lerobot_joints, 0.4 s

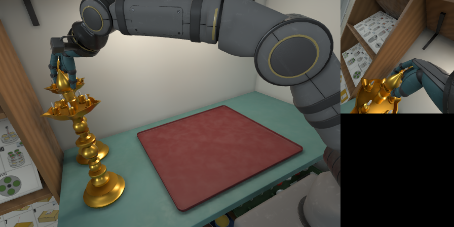R joints -49 31 -5 52 -9 40 27, 504 456 1258, 21 34 -91, 85 39 35, 15, tips 1 18 105, 24 53 105, 6 37 59. Torso joints 588. Base. Camera -20 394 1378, 82 -33 -47, -42 -90 -10
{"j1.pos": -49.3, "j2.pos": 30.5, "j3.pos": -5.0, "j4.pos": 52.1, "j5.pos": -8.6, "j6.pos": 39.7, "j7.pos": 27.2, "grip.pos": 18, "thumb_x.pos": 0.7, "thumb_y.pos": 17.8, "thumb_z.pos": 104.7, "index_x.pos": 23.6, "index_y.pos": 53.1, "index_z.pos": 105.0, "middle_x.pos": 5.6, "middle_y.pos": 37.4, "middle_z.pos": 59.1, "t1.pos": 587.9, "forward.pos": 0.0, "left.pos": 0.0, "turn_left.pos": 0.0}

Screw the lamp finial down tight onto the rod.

{"j1.pos": -49.3, "j2.pos": 30.5, "j3.pos": -5.1, "j4.pos": 52.2, "j5.pos": -8.6, "j6.pos": 39.5, "j7.pos": 27.4, "grip.pos": 6, "thumb_x.pos": 16.4, "thumb_y.pos": 30.6, "thumb_z.pos": 101.7, "index_x.pos": 14.7, "index_y.pos": 44.1, "index_z.pos": 102.2, "middle_x.pos": 5.6, "middle_y.pos": 37.4, "middle_z.pos": 58.8, "t1.pos": 588.0, "forward.pos": 0.0, "left.pos": -0.1, "turn_left.pos": 0.0}
